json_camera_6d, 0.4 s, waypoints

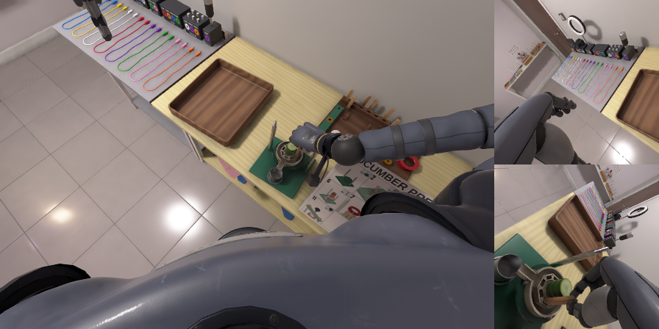R 178 -62 685, 18 10 98, -79 -58 21, 0, tips 15 38 124, 16 55 125, 7 45 63, -10 42 56, -22 42 51. L -272 -276 374, 0 40 92, 46 82 -36, 96, tips 15 12 123, 21 -106 124, 4 -106 125, -13 -107 122, -28 -104 102. Base. Head -12 66. Camera 755, 0 -41 -91
{"right": {"position": [0.178, -0.062, 0.685], "rotation": [-0.590, 0.807, 0.027, -0.787, -0.581, 0.208], "gripper": 0.000, "thumb": [0.015, 0.038, 0.124], "index": [0.016, 0.055, 0.125], "middle": [0.007, 0.045, 0.063], "ring": [-0.010, 0.042, 0.056], "little": [-0.022, 0.042, 0.051]}, "left": {"position": [-0.272, -0.276, 0.374], "rotation": [0.890, -0.417, 0.183, 0.455, 0.816, -0.356], "gripper": 0.096, "thumb": [0.015, 0.012, 0.123], "index": [0.021, -0.106, 0.124], "middle": [0.004, -0.106, 0.125], "ring": [-0.013, -0.107, 0.122], "little": [-0.028, -0.104, 0.102]}, "base": [0.000, 0.000, 0.000], "head": [-0.210, 1.153]}

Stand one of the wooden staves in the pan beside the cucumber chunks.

{"right": {"position": [0.178, -0.060, 0.687], "rotation": [-0.590, 0.807, 0.026, -0.786, -0.582, 0.208], "gripper": 0.000, "thumb": [0.016, 0.047, 0.120], "index": [0.018, 0.044, 0.121], "middle": [0.006, 0.045, 0.063], "ring": [-0.011, 0.042, 0.056], "little": [-0.021, 0.041, 0.052]}, "left": {"position": [-0.272, -0.276, 0.374], "rotation": [0.890, -0.417, 0.183, 0.455, 0.816, -0.356], "gripper": 0.096, "thumb": [0.015, 0.012, 0.123], "index": [0.021, -0.106, 0.124], "middle": [0.004, -0.106, 0.125], "ring": [-0.013, -0.107, 0.122], "little": [-0.028, -0.104, 0.102]}, "base": [0.000, 0.000, 0.000], "head": [-0.211, 1.153]}
